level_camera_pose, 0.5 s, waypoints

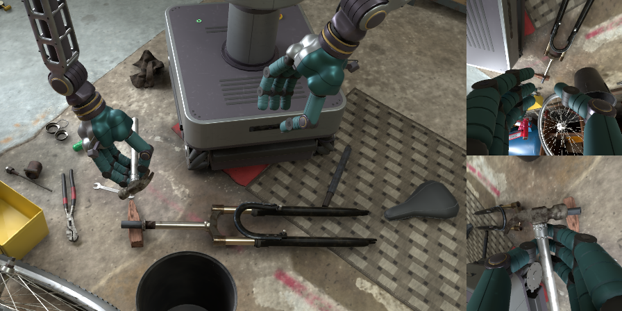R -200 1192 924, 47 86 -20, -88 48 1, 0, tips 0 -14 230, 37 2 234, 0 9 234, -37 -1 232. L 186 902 913, -35 93 3, 36 16 -92, 43, tips 0 38 232, 37 -34 235, 0 -33 235, -37 -34 235. Camera 1402, 5 76 65, 100 -7 0
R450798481547586480412548501000t500500500i500500500m500500500r500500500 L547725478465593503536516408043t500500500i500500500m500500500r500500500

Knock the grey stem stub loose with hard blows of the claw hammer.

R453784481548585479413549501000t500512495i500492496m500489496r500497498 L535730471453588509557538428024t500491500i500511500m500511500r500511500
